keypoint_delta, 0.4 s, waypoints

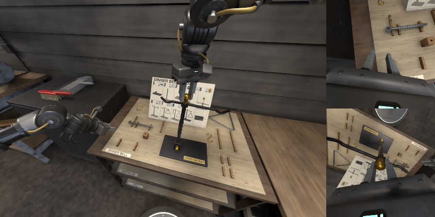R 85 233 331, -1 100 0, -93 -1 -38, 26. L -315 517 419, 25 80 55, 83 12 -55, 32. Base. Head 0 41. Camera 1396, 0 66 75, 100 0 0

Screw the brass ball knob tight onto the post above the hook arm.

R500500501500500519500500478 L500500500 B500500500 E501500
